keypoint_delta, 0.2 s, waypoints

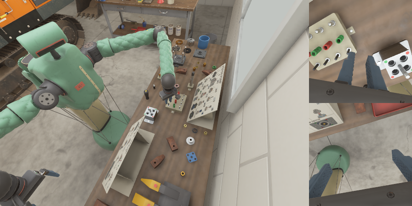R -500 625 19, 0 100 0, -42 0 -91, 110. L 31 817 558, 0 100 0, -88 0 -47, 22. Base. Camera 984, -7 83 56, 100 8 0

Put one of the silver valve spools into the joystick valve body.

R500500501500499499500499499 L503530531499501503502501497 B500500500
